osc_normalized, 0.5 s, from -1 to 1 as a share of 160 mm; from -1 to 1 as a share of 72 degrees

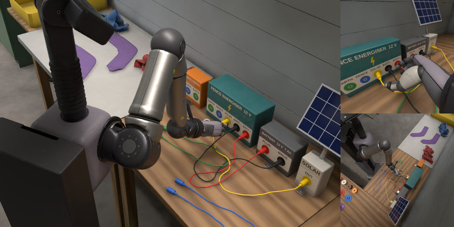R 476 -244 106, 83 9 -56, 13 -99 2, 30, tips 13 10 104, 13 69 105, 5 36 63, -9 34 55. Base. Camera -512 -517 974, 71 32 -63, 42 -91 0

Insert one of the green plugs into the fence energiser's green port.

[-0.087, 0.124, 0.030, -0.028, 0.025, 0.433, 0.25, 0.000, 0.000, 0.000, 0.000, 0.000, 0.000, 0.000, 0.000, 0.000, 0.000, 0.000, 0.000, 0.000, 0.000, 0.000]
